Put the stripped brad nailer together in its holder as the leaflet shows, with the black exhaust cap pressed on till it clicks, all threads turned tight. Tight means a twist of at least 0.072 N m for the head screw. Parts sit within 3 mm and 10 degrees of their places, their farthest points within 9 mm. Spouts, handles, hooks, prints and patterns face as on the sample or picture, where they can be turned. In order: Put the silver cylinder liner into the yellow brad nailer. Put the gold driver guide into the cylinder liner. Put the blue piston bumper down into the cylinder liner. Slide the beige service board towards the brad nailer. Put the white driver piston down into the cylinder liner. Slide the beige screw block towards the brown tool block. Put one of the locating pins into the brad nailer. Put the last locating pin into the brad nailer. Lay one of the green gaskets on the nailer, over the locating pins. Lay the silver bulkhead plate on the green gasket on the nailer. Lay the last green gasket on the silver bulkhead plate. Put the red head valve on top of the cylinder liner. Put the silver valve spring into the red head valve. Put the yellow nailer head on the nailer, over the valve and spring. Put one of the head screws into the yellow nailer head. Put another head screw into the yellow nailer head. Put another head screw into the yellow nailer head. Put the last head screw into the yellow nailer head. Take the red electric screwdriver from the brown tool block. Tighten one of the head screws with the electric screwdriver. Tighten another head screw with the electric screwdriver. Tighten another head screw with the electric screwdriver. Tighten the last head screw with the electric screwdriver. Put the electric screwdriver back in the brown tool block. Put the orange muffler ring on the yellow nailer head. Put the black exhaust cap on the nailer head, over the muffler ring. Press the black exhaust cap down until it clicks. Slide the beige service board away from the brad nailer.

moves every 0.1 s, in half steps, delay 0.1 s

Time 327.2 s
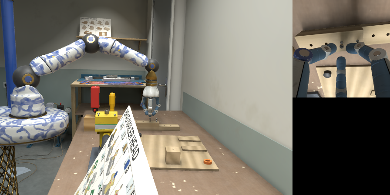C510 R506579558499600500585501447020t500482647i516509646m484509646e429491555

R493472484t500507497i492495496m508496496
R480462459t500502500i499499500m502499500
R469460437498502500500t500504499i495497498m505497498
R460460416500504500500t500510495i488493493m512493493e467444478
R456462408500506500500t500501500i499500500m500499500
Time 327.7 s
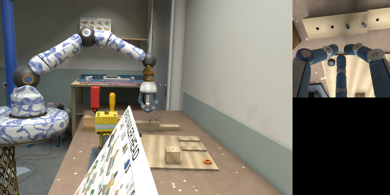C510 R501571549500600500585500447011t500486646i512507645m489506645e425483552

R454464406500506502500t500505498i494496497m506496497
R452466404498506502500t500494503i506504504m493504504
R452466402498506500500
R452468404500506500500
R452468404500506502500t500498501
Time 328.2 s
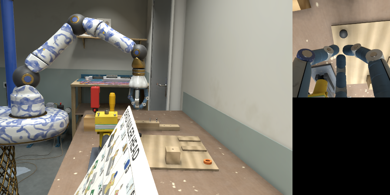C510 R489562524501600500582500442011t500486646i511507645m488506645e416470543

R452468404498508502500m499501501
R452466404498508502500
R452466404500506502500
R454468404500506502500
R452468404498506500500
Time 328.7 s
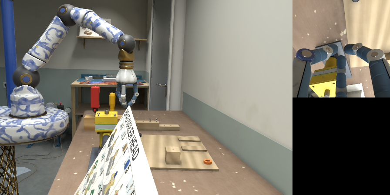C510 R476554499500600501578500438014t500485646i513507646m486508647e409461533

R452468404498506500500e481486469
R452468404500506500500e485490471
R452470404500506502500
R452476404500506502500
R454488408
